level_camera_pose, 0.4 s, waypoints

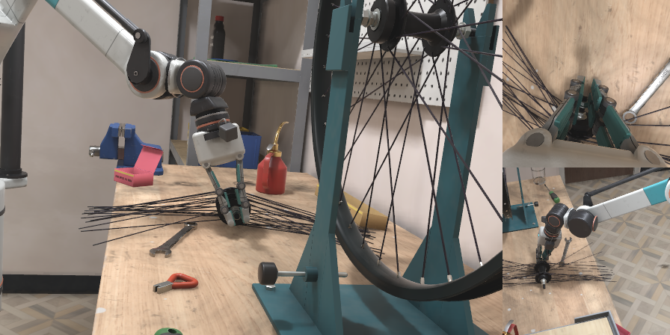R -5 233 950, 34 93 -16, -94 33 -12, 14. Camera 275, 1 15 99, 100 -10 0
R499558488534593484406533488014

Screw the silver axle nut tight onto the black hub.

R500558488474594476405471489000
